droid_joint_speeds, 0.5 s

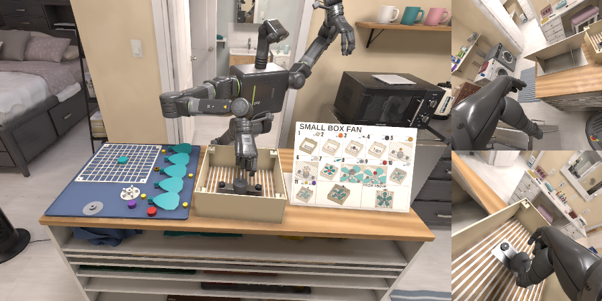R joints 97 64 -84 110 62 -80 62, 520 -309 100, 0 0 -100, 97 -25 0, 35, tips 16 13 112, 15 81 116, 6 44 74, -10 40 66, -21 39 59. L joints 17 136 47 105 133 -92 43, 262 239 442, 0 0 -100, -100 0 0, 96, tips 15 12 123, 21 -106 124, 4 -106 125, -13 -107 122, -28 -104 102. Torso joints 272. Base. Camera 1128 -680 640, -76 35 -55, 40 92 3

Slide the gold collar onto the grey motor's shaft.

[0.15, 0.72, 0.14, 0.24, 0.30, -0.04, -0.43, 0.80, 0.002, 0.016, -0.001, 0.004, -0.018, -0.001, 0.002, 0.000, 0.000, 0.000, 0.000, 0.003, -0.001, 0.000, 0.002, 0.00, 0.00, 0.00, 0.00, 0.00, 0.00, 0.00, 0.00, 0.000, 0.000, 0.000, 0.000, 0.000, 0.000, 0.000, 0.000, 0.000, 0.000, 0.000, 0.000, 0.000, 0.000, 0.000, 0.000, 0.000, 0.000, 0.000]
